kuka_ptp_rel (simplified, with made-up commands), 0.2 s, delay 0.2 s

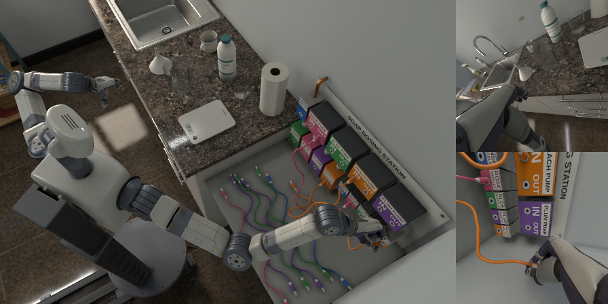R joints 3 71 54 67 24 -70 -48, 289 -933 275, -30 -71 -64, 92 -39 0, 0, tips 14 39 125, 17 50 125, 6 44 68, -10 42 60, -21 40 54. L joints 94 60 -59 140 80 -103 74, 401 199 272, 0 0 -100, -100 0 0, 96, tips 15 12 123, 21 -106 124, 4 -106 125, -13 -107 122, -28 -104 102. Torso joints 627. Base. Camera -152 -688 1375, 42 26 -87, 47 -88 -4

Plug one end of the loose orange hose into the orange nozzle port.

R: PTP_REL {A1 0.47, A2 -0.47, A3 4.83, A4 3.37, A5 0.66, A6 -2.75, A7 -3.10}
R: SET_thumb({thumb_x 0.0, thumb_y -1.4, thumb_z 0.6})
R: SET_index({index_x 0.0, index_y 1.6, index_z 1.0})
L: PTP_REL {A1 0.01, A2 -0.13, A3 -0.06, A4 -0.07, A5 -0.05, A6 -0.05, A7 0.03}
